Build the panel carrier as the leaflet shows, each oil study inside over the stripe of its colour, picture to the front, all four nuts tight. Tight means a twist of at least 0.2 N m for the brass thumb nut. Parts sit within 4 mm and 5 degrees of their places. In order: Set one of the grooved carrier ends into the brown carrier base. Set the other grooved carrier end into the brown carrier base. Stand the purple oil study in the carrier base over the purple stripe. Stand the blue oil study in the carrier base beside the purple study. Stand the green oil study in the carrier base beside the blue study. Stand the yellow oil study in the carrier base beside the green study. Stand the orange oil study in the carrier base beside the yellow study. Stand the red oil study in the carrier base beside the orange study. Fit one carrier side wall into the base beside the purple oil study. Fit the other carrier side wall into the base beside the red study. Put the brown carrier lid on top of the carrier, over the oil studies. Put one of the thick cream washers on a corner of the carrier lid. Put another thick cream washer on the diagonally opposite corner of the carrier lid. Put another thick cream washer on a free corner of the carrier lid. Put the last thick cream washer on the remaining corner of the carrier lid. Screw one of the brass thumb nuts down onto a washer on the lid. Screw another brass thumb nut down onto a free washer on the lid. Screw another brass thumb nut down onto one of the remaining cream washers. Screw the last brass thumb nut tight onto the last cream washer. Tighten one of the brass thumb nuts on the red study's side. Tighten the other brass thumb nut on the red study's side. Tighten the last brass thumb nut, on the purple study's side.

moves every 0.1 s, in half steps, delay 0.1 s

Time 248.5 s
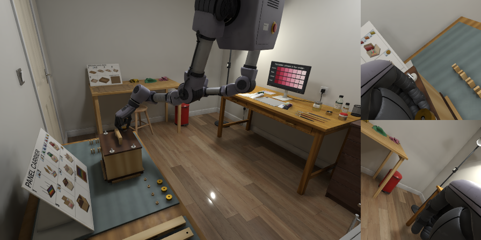C523 R539611618505595532508468594012t515534624i522560625m505561626r489540566l473538560e591561522 L423621500500600500590500544017t515471624i522437625m505439625r489460562l473462556e512558465

L500500500500528500500r500499497l500500498
L500500500500554500500
L502500499500584500500r500499497l500499498
L502500499502602499500
L502500499502604499500
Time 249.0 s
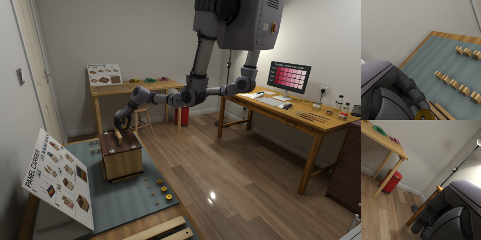C523 R539611618505595532508468594012t515534624i522560625m505561626r489540566l473538560e591561522 L423621500500600500600500504017t515471624i522438625m505439625r488459558l473462553e515561457

L501500497501606502500r500499499l500499498
L501500497501604502500
L501500497502592499500
L501500497501574497500
L501500497499564498500
